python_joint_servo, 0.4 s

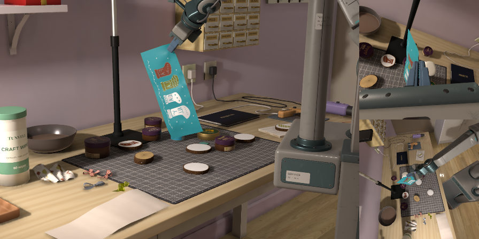R joints -53 30 23 97 110 -20 40, 328 628 334, 39 61 -68, 91 -16 38, 2. Torso joints 551. Camera -1199 56 516, 91 33 -25, 34 -94 1
arm.servo_j([-0.922, 0.529, 0.403, 1.685, 1.915, -0.356, 0.702])
arm.gripper.move(0.002)
torso.move(0.551)

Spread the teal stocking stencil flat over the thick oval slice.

arm.servo_j([-0.967, 0.546, 0.370, 1.666, 1.887, -0.389, 0.776])
arm.gripper.move(0.004)
